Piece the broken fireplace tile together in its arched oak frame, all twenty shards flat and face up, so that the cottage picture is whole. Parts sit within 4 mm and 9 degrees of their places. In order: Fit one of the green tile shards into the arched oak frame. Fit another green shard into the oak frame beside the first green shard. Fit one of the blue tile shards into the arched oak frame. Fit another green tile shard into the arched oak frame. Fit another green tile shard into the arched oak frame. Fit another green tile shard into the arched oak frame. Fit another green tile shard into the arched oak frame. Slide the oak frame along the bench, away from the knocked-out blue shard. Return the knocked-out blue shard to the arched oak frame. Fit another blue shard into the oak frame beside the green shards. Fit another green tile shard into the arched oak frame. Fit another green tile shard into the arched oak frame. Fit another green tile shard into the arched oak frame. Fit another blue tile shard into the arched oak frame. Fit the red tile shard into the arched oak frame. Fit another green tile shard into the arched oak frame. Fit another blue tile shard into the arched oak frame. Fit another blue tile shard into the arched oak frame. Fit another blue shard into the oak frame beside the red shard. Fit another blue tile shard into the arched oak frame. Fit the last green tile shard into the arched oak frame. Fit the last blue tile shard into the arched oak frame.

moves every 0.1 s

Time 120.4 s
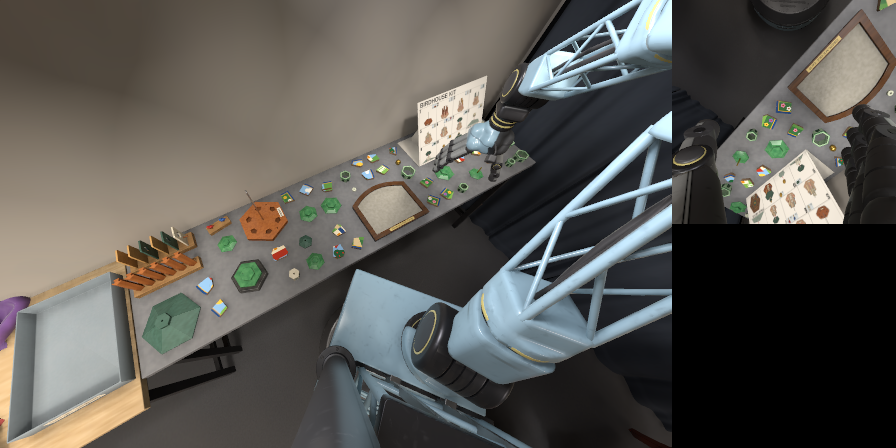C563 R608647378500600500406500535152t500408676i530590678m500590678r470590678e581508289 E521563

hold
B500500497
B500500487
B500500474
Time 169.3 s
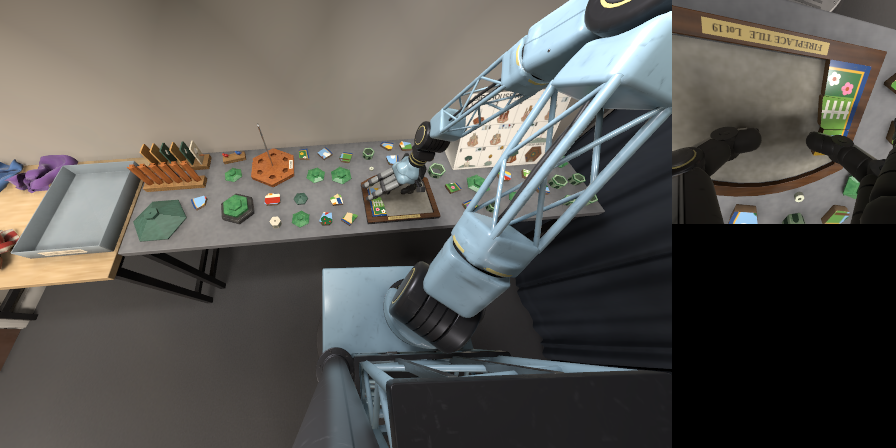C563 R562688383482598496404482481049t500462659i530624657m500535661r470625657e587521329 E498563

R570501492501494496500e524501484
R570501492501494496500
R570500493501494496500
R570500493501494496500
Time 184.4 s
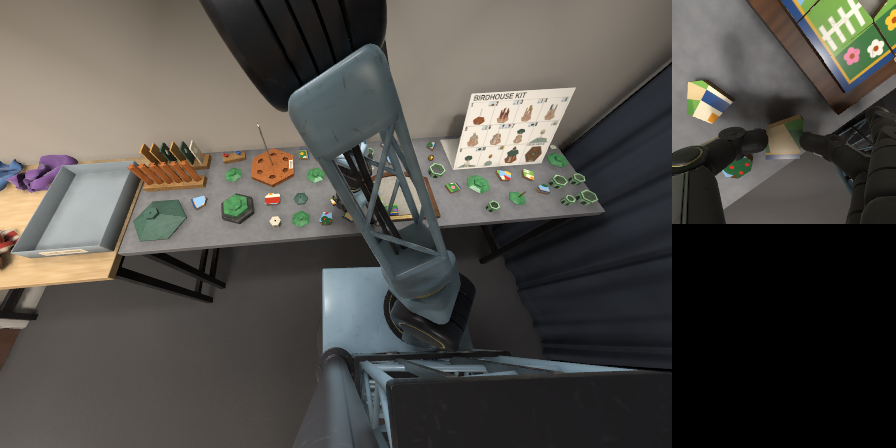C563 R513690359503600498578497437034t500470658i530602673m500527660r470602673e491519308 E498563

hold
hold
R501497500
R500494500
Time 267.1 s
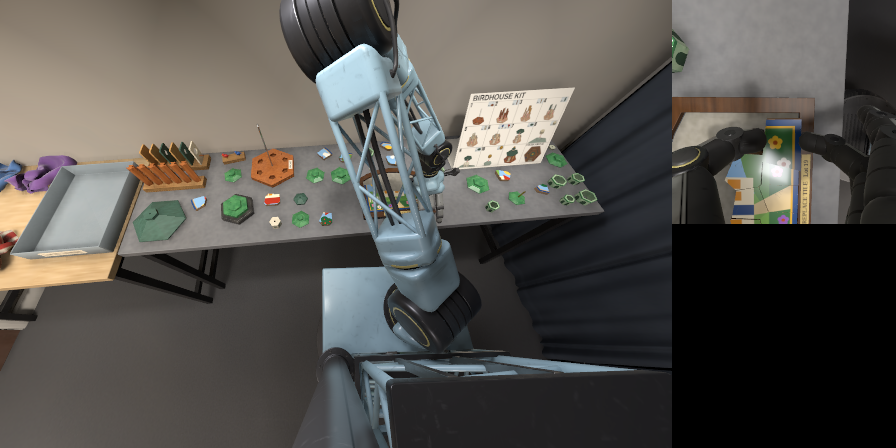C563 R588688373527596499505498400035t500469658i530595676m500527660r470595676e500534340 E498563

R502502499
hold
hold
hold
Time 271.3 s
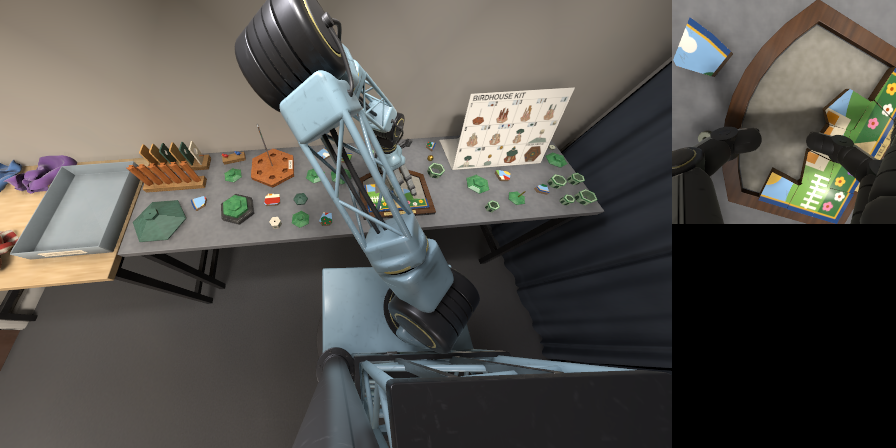C563 R552688404522597502549491413049t500463659i530624657m500535661r470624657e484542337 E498563

R446501548497480501500
R445502547497480501500
R445501547498481501500e484519504
R446501547498481500500e485522507
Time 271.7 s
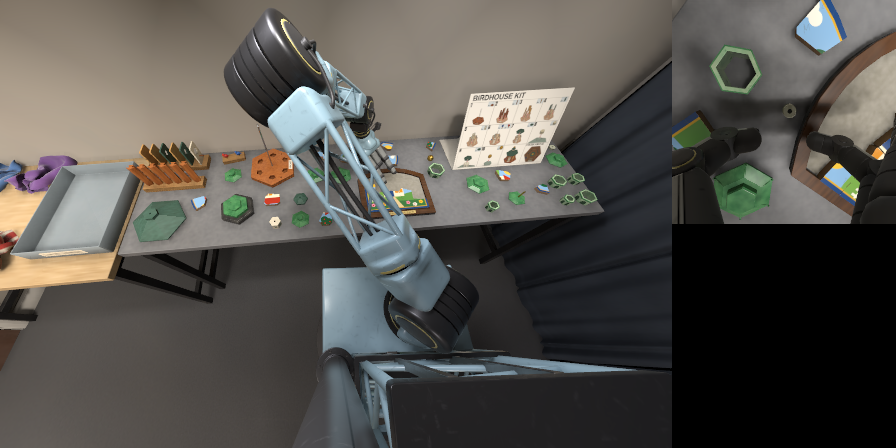C563 R529689423522598503570487430049t500463659i530624657m500535661r470624657e477549338 E498563

R448502545498481500500e489521509
R452502541498482500500
R465501531498485500500
R479500519499490501500
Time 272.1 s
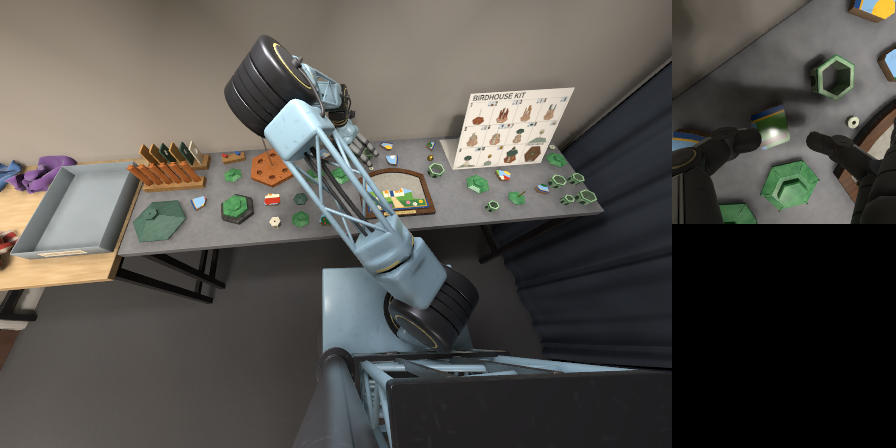C563 R511689438522597504585483450050t500463659i530624657m500535661r470624657e473558341 E498563

R491500509500495501500
hold
hold
hold
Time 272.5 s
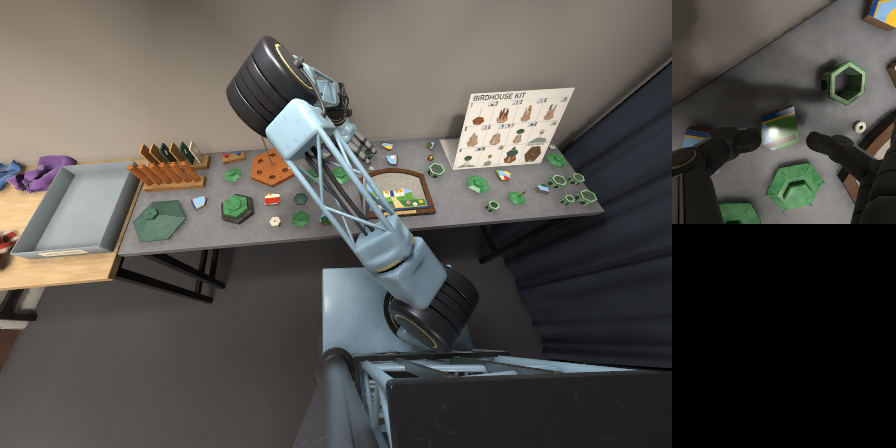C563 R510689439521598505586484452050t500463659i530624657m500535661r470624657e473559342 E498563

hold
hold
R501507501
R501513501
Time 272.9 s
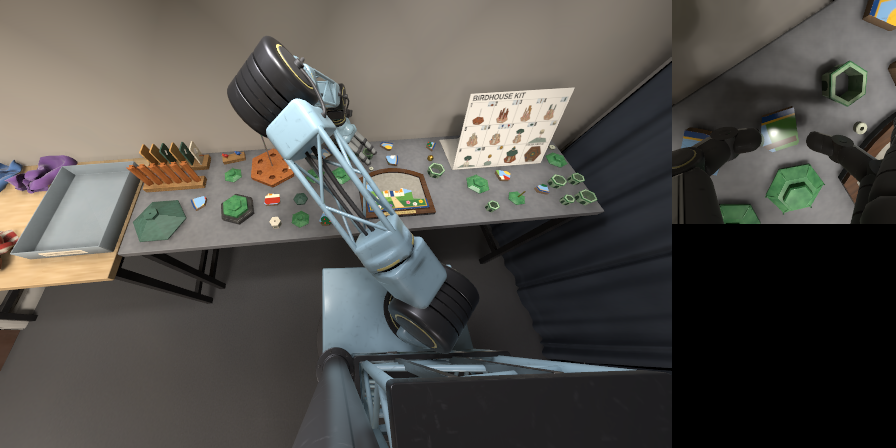C563 R510691440521598505586484452050t500463659i530624657m500535661r470624657e473559343 E498563

R501517501
R500515500
R501511499
R500507500
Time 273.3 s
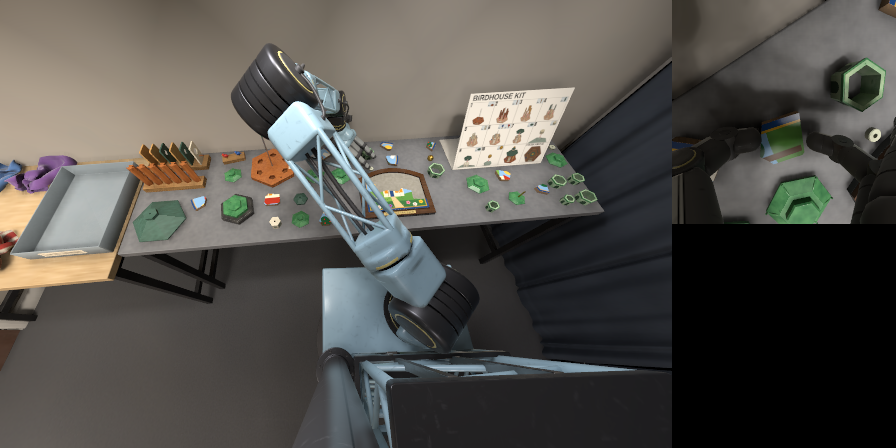C563 R510697440521598505586484452050t500463659i530624657m500535661r470624657e473562345 E498563

R500503500
R500501500
Rt500502499m500498499
Rt500505499m500495499
Rt500509499m500491499
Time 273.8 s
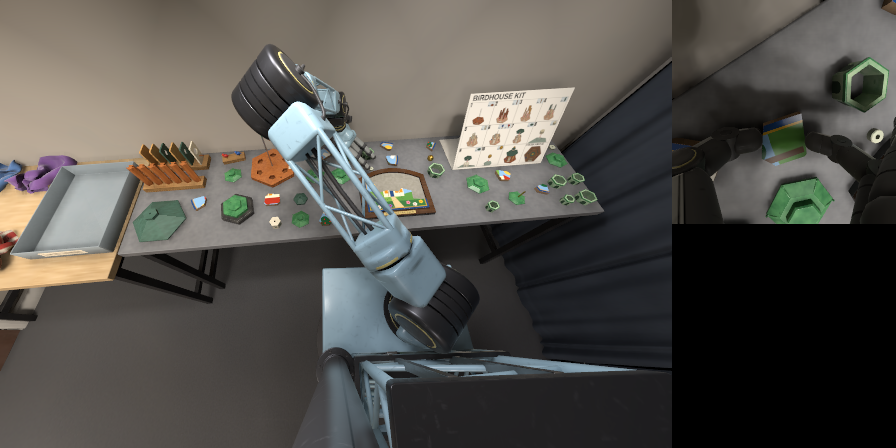C563 R510697440521598505586484452044t500465658i530624657m500533661r470624657e473563345 E498563

Rt500510499m500490499
Rt500499500i500499501m500498499r500499501
Rt500499499i500494505m500495497r500494505
Ri500493506r500493506
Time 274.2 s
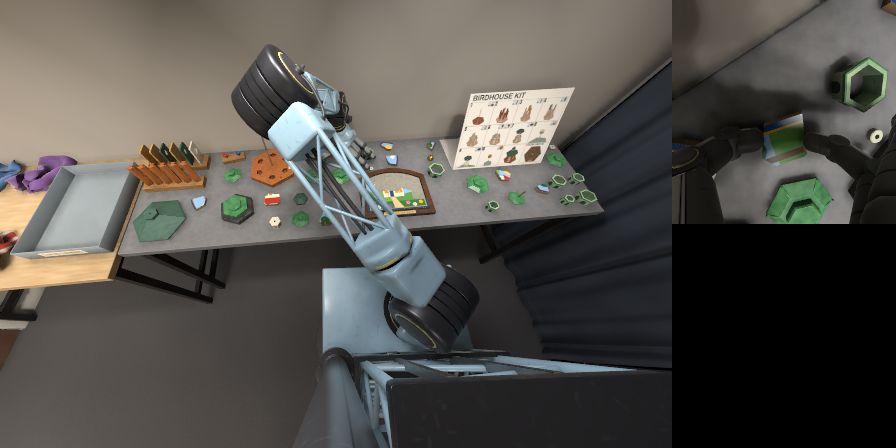C563 R510697440521598505586484452042t500465659i530621660m500531660r470621660e472563345 E498563

R500498500t500504498i500492506m500492498r500492506
R500495500i500492506r500492506
R500491500i500492506r500492506
R500488500i500492505r500492505
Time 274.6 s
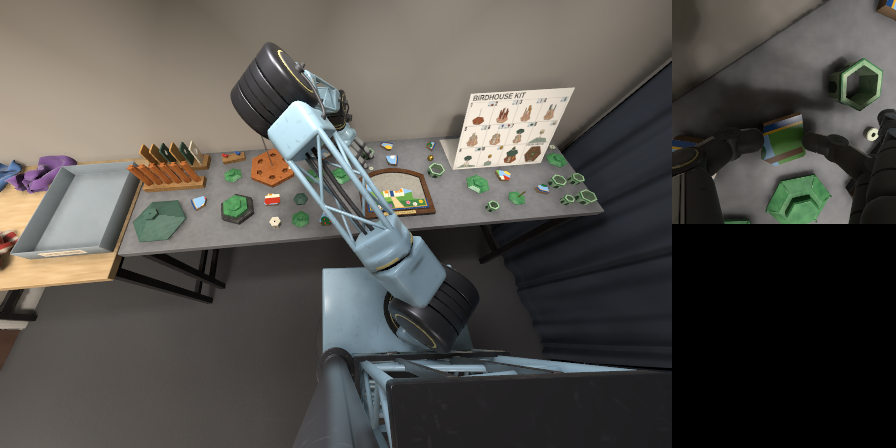C563 R510695440521598505586484452041t500466658i530612667m500530661r470612667e473562344 E498563

R500486500i500492505r500492505
R500486500i500492505r500492505
R500491500i500492505r500492504
Ri500494503m500493497r500492504
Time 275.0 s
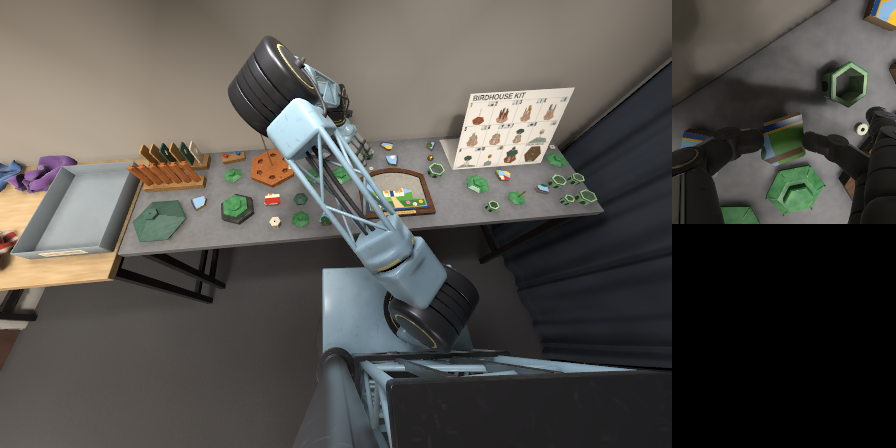C563 R510690440521598505586484452041t500466658i530602673m500530661r470602673e473559343 E498563

hold
R501499500
Ri500498501
hold
R500499500
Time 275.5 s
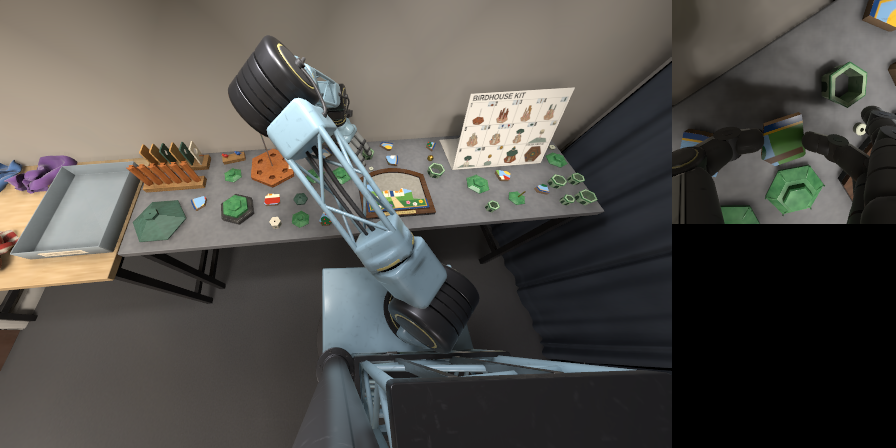C563 R510690440521598505586484452041t500466658i530598675m500530661r470598674e473559343 E498563

R500496500
R500492500
R500489500
R502489498500501500500
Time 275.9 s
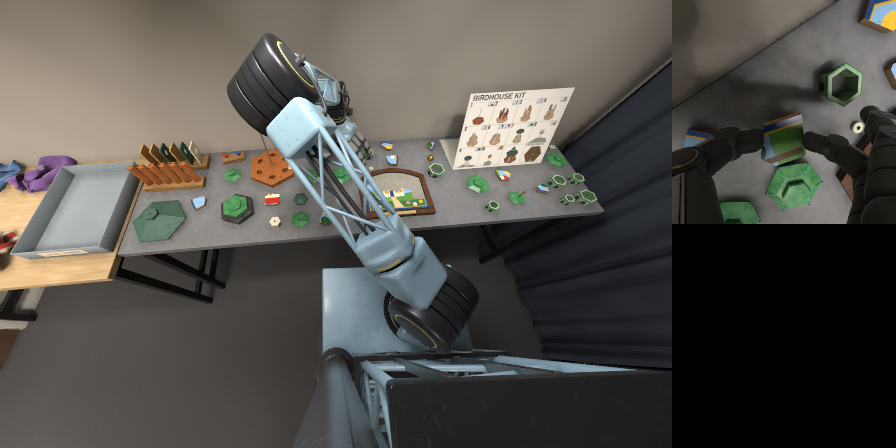C563 R510688440521598505586484452041t500466658i530598675m500530661r470598674e473557342 E498563

R505491496500503500500
R515493490499508500500
R528495481499516499500
R542496471499521499500
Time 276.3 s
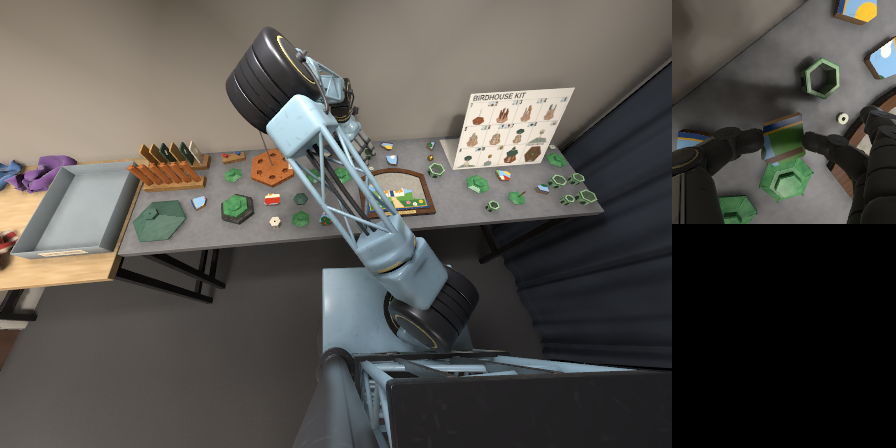C563 R516685436522598502580483442041t500466658i530598675m500530661r470598674e474555341 E498563

R549496465499523499500
R554496463499524499500e507493500
R555498462499525499500e508495503
R554500461498525500500e511496507
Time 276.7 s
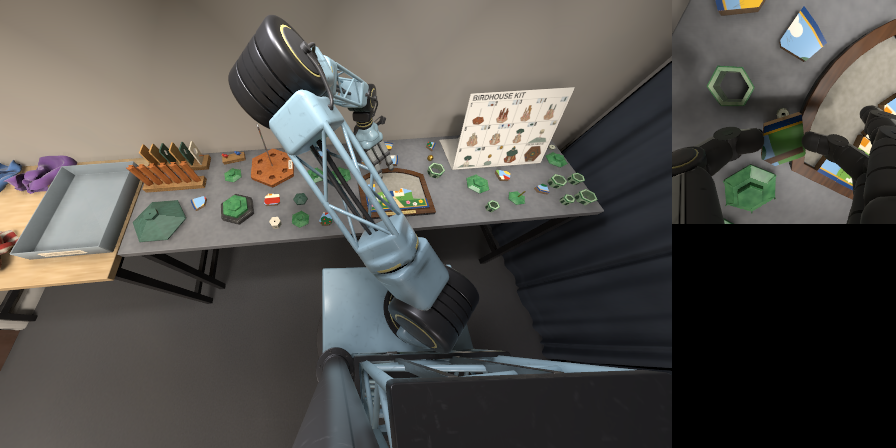C563 R537684421522597494556483419041t500466658i530598675m500530661r470598674e477552340 E498563

R555501461498524500500
R555502461498524499500
R555502461498524499500
R554503462498524499500
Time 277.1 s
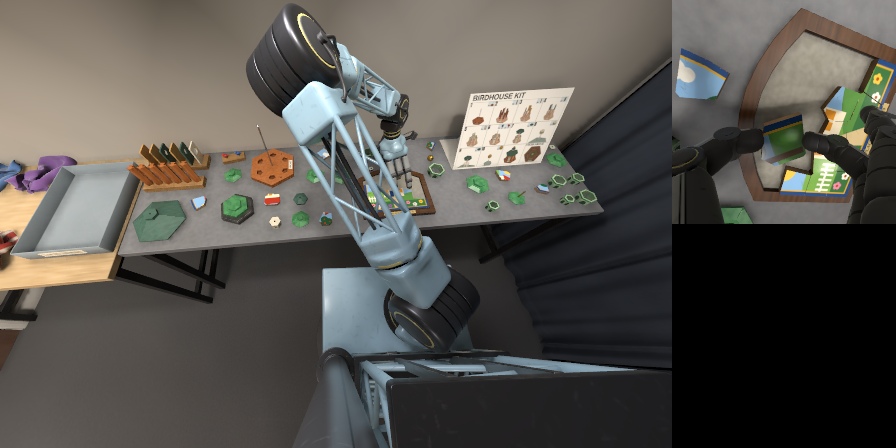C563 R560685405518597485525481405041t500466658i530598675m500530661r470598674e484550345 E498563

R555504462498524500500
R552505464498524500500
R548506467498523500500
R536507474499519500500
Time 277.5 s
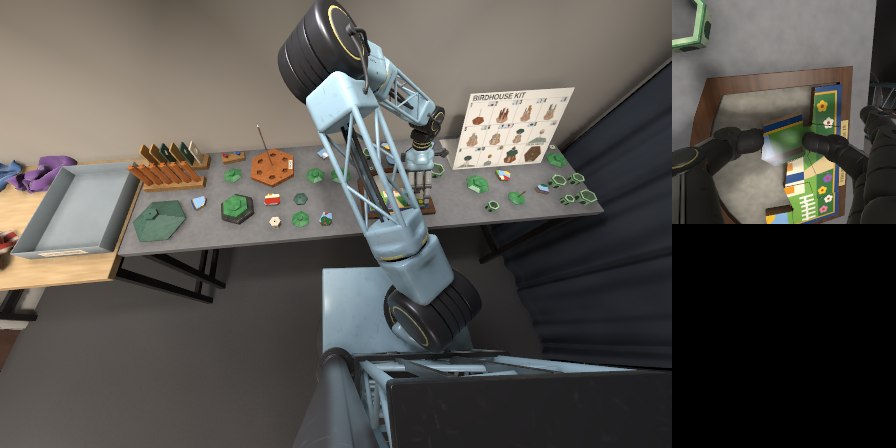C563 R581687390511597478492479403041t500466658i530598675m500530661r470598674e495551354 E498563

R522506485499512499500
R510504493499506499500
hold
hold
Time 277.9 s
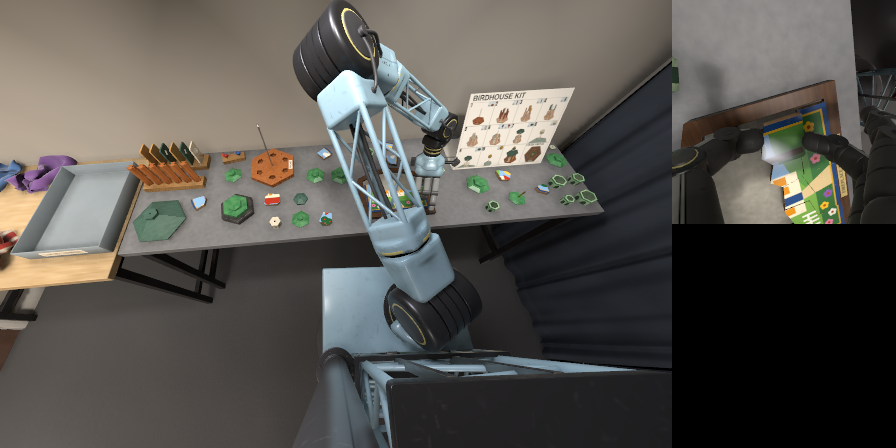C563 R587689385509597476480478405041t500466658i530598675m500530661r470598674e499554358 E498563

R500500500500500500500
hold
R500502499
R499504499500500501500
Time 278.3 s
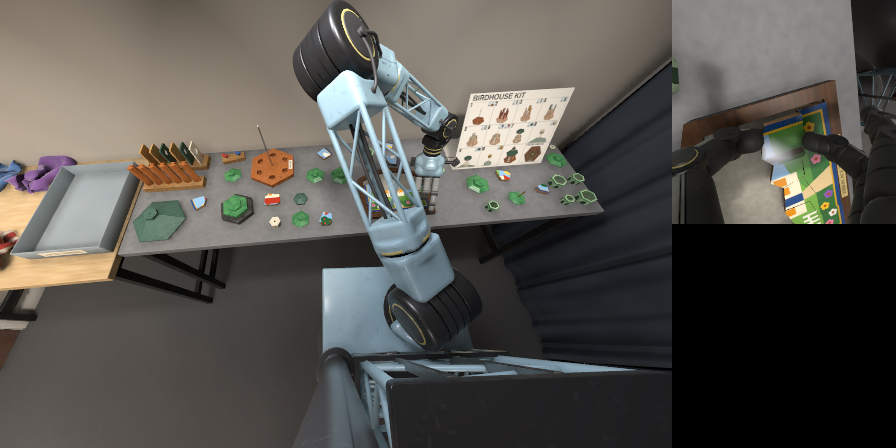C563 R587689385509597476480478405041t500466658i530598675m500530661r470598674e499554358 E498563

R499506499
R500507500500500501500t500503499i500501499r500501500
R500506499
R500504500
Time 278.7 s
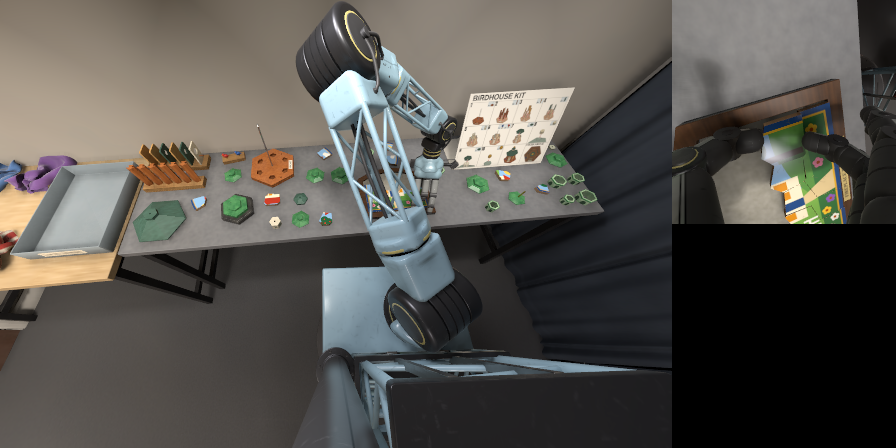C563 R587692385508597476480478405041t500466658i530598675m500530661r470599674e500555359 E498563

R500504500
R500504500
R500504499
R500503498
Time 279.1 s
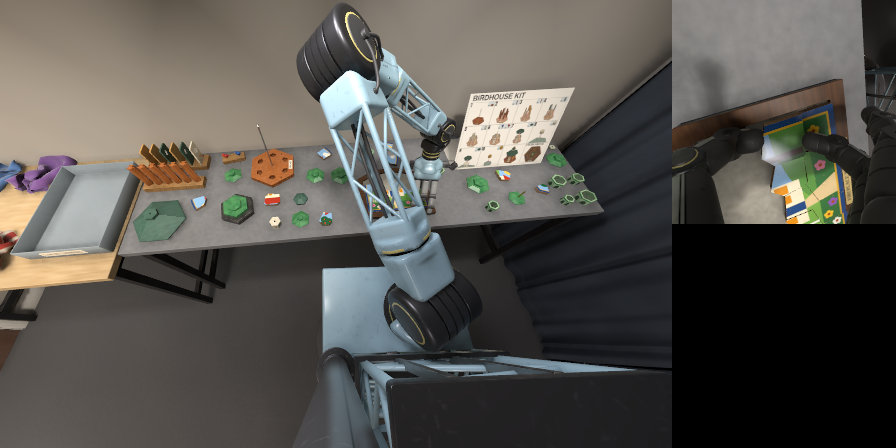C563 R587693385508597476480478404041t500466658i530598674m500530661r470599674e500555360 E498563

R500503498
hold
hold
Rt500502500i500501500m500495497
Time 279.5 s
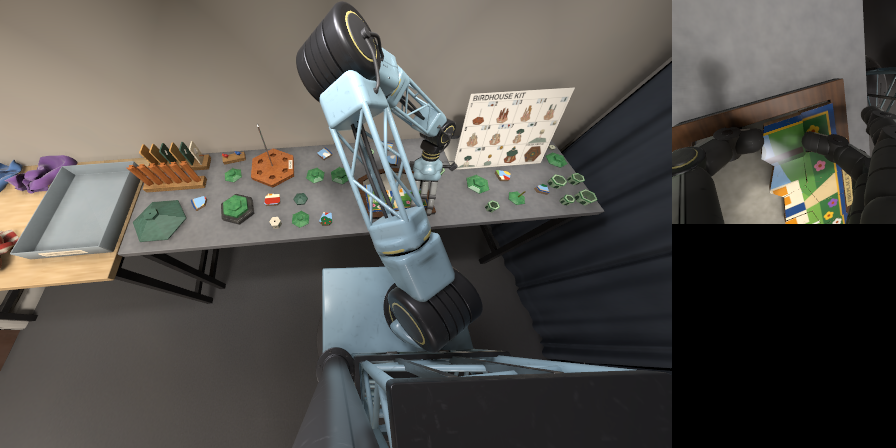C563 R586693385508597477480479404041t500466658i530598674m500530661r470599674e500555359 E498563

Rt500501500m500498499
Rt500499500i500499500m500501500
Ri500499500
Rt500498500m500501500
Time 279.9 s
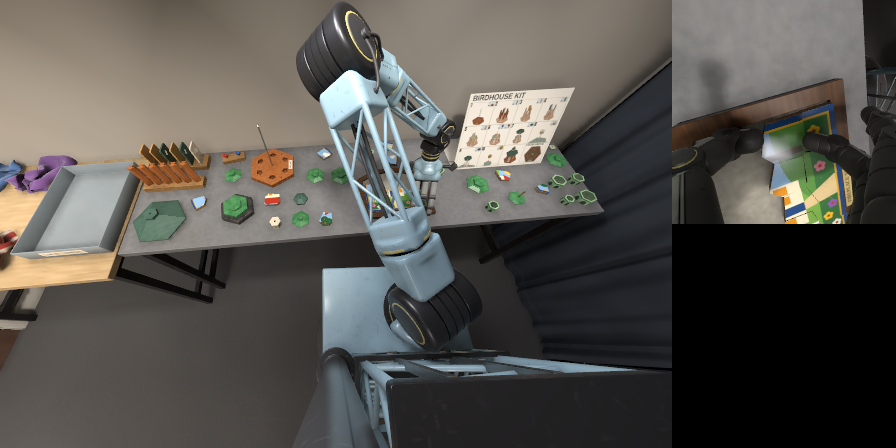C563 R586693385508597477480479404042t500466657i530598674m500531661r470599674e500555359 E498563

Rm500502500
Rt500496500m500503500
hold
Rt500496501
Rt500496501
R501501500t500495501
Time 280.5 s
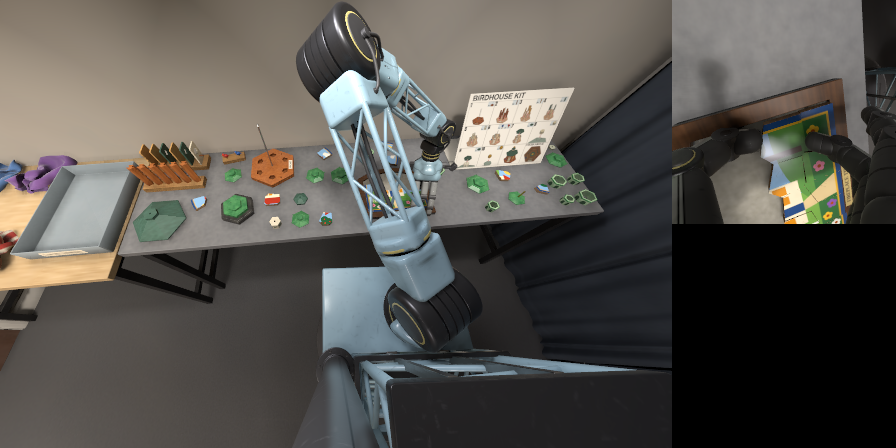C563 R586693385508597477480479404046t500464657i530598674m500534661r470599674e500555359 E498563

R501499500e498504502
R501495501t500495501
R501489501
R501484500t500500501i500508496r500507496
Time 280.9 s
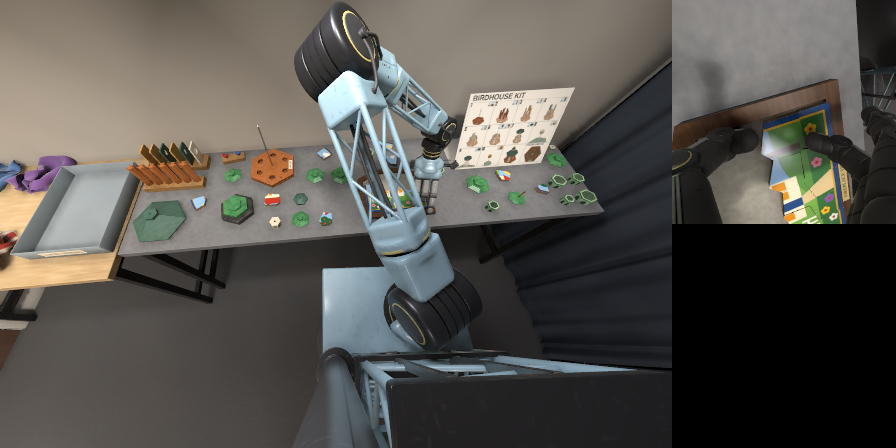C563 R586690385508597476480478405051t500460658i530599674m500534661r470599674e499555359 E498563

R500484500t500503500i500517491r500515491
R500486500t500501503i500519488m500503503r500518488
R504488501500497500500t500499506i500515489m500506507r500515489
R511488503501492501500i500505495m500505506r500511491
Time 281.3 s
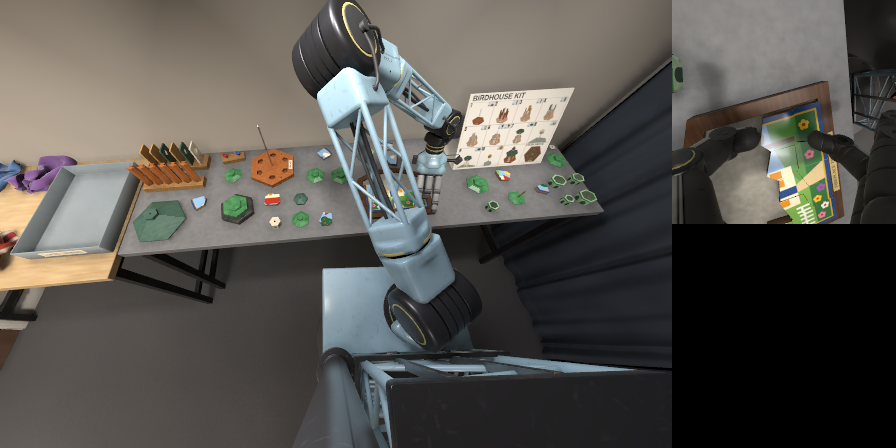C563 R588685385509597477483478404055t500460662i530616665m500539666r470618662e499551356 E498563

R528489507502484501500i500506495r500507495
R545490511502476502500r500504497
R558493515503472502500r500502499
R563494517503471503500i500505496
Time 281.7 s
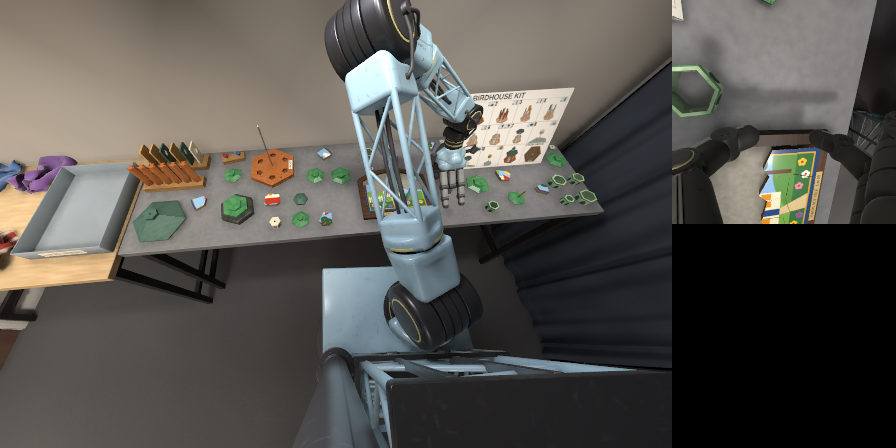C563 R606681390512598483517481403057t500459665i530619662m500540667r470622659e513545358 E498563

R562496516503473503500t500499500i500505496r500503497
R560497515503474503500i500505496r500503497
R558498515503475502500i500503497e550500509
R557500515502475502500r500503497e548505509
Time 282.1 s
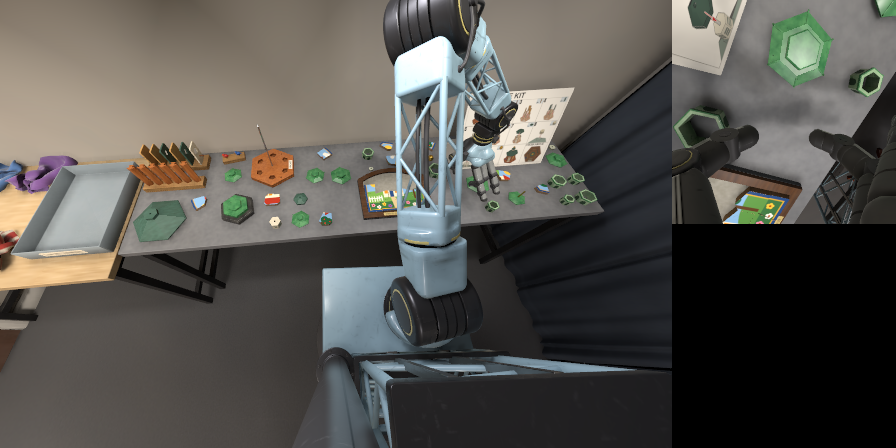C563 R631680397513599491552485416058t500459665i530623658m500540667r470622659e536543362 E498563

R557502516502475502500e552506507
R557503515502475503500i500501499e557505504
R557504514502476503500
R555506515501476503500
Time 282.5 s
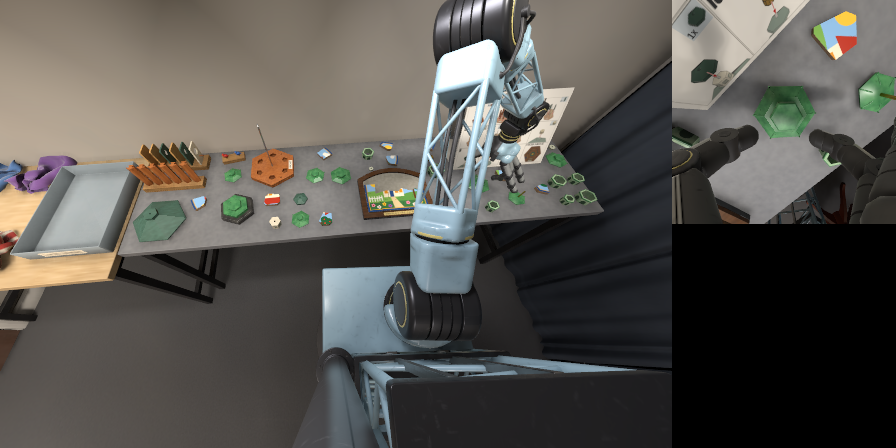C563 R654681403511599496578489439058t500458665i530624657m500540667r470622659e558546365 E498563

R557508516501475503500
R559509516501474504500
R559510516501473504500
R555512515500473504500
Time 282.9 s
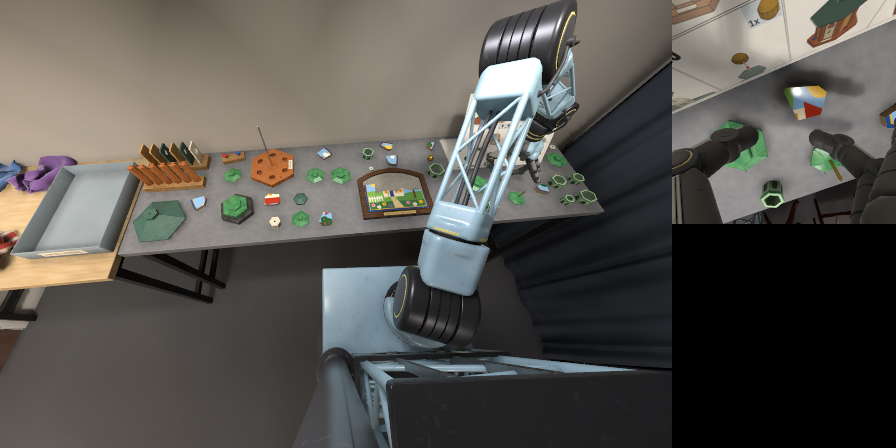C563 R678685410507600498596493472058t500458665i530624657m500540667r470622659e583554365 E498563

R540513511500478502500
R523514507501486501500
R508509503501494500500
R502504501501498500500
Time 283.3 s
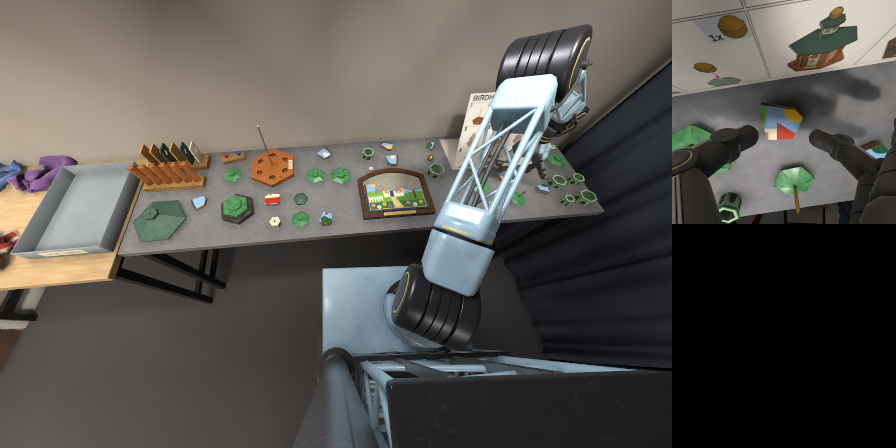C563 R687689412505600499599495490058t500458665i530624657m500540667r470622659e596562364 E498563

hold
hold
hold
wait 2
R499500500
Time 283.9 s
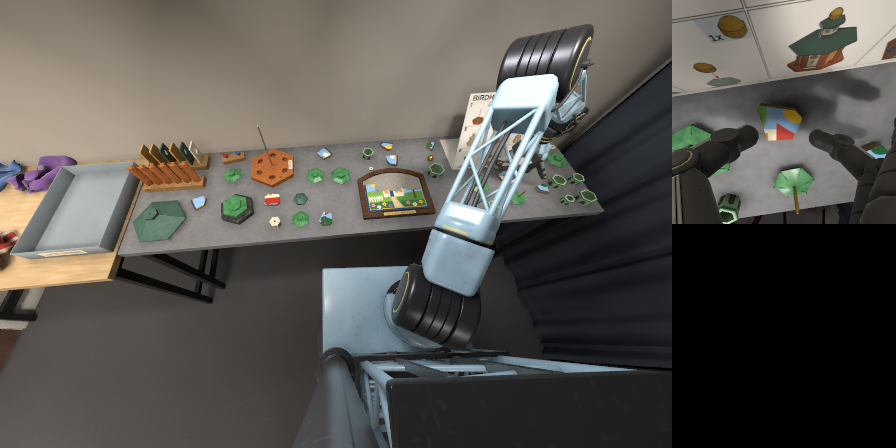C563 R687689412505600500599495490058t500458665i530624657m500540667r470622659e596561364 E498563

hold
hold
hold
R500505501
R500509501500499500500
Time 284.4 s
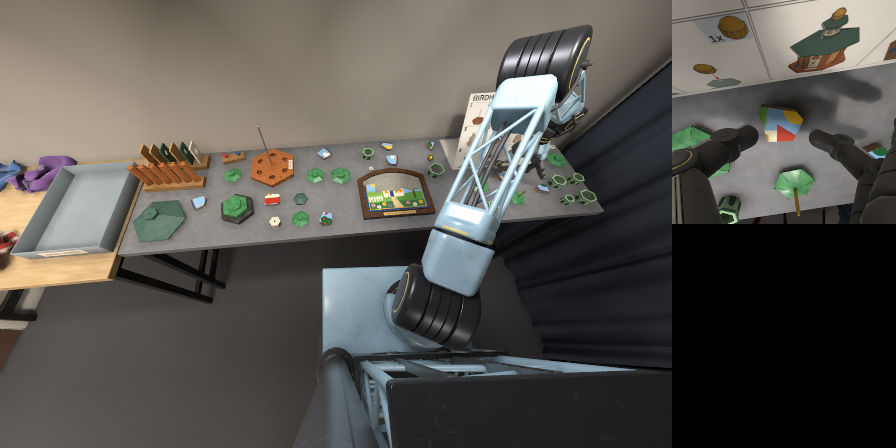C563 R687690413505600500599495490058t500458665i530624657m500540667r470622659e596562365 E498563

R500513501
R500512500
R500510500
R500508500
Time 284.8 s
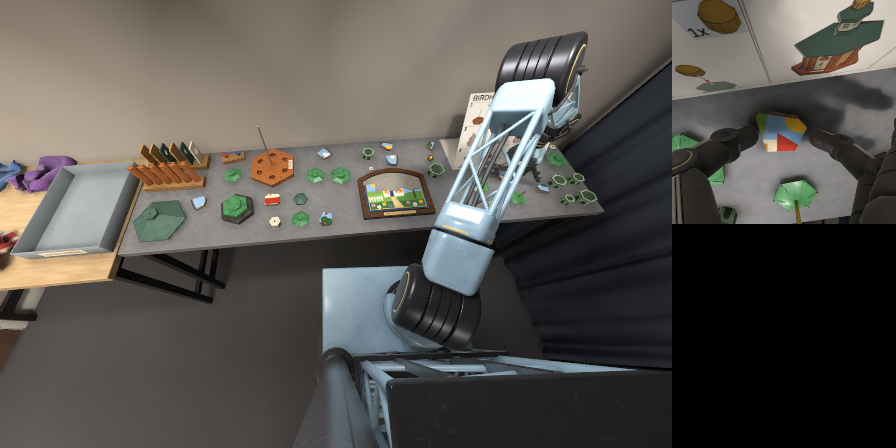C563 R687695413505600500599495491058t500458665i530624657m500540667r470622659e598564365 E498563

hold
hold
hold
Rt500504495m500496495r500502498
Rt500504497m500497500
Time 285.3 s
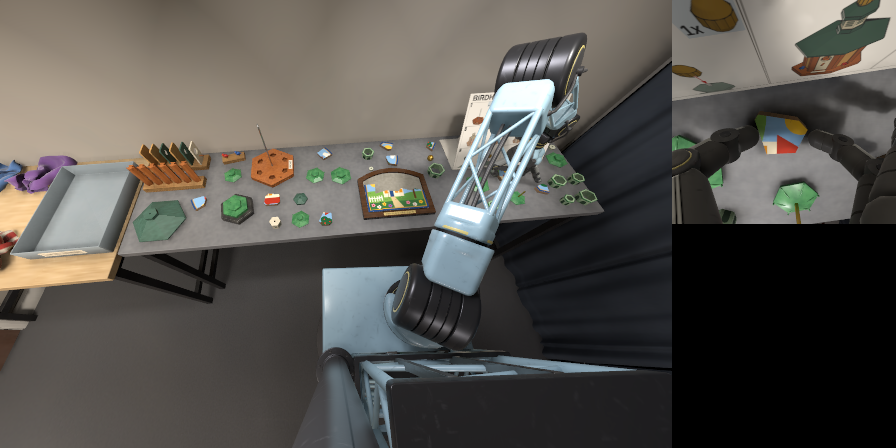C563 R687696413505600500599495491054t500460663i530624657m500537665r470622659e598565366 E498563

Rt500502500i500495505m500496500r500499501
Rt500501498i500501500m500498496r500503497
Rt500501500i500501500m500500499r500503497
Rt500500501i500499501m500499499r500500499
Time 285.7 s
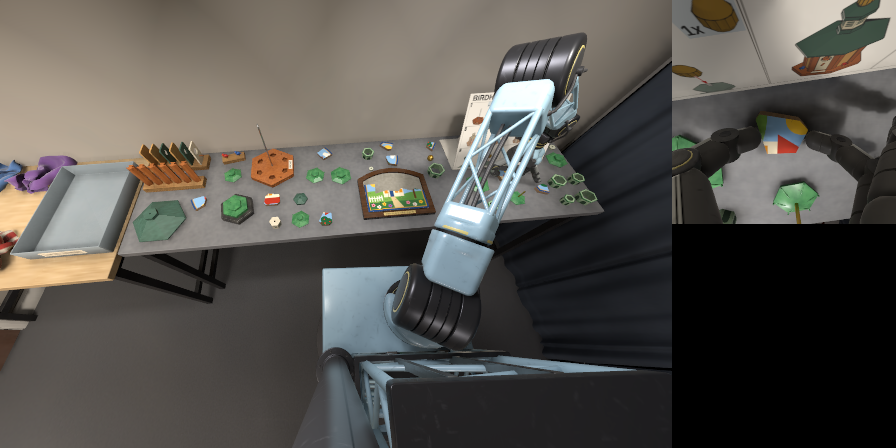C563 R687696413505600500599495491050t500462662i530624658m500535664r470621660e598565366 E498563

Rt500501501i500495504m500498499r500498502
Ri500493506r500498502
Rr500499501
Rt500501499i500494504m500499499r500499501
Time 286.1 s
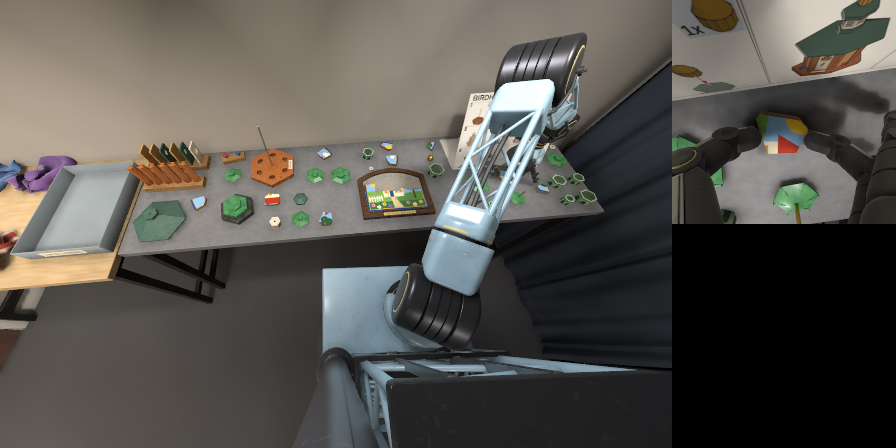C563 R687696413505600500599495491047t500463662i530617664m500533662r470617663e598565366 E498563

R500503500i500497502m500499499
R500508500t500501499i500497502r500499501
R500509500t500501499i500495503m500499499
hold
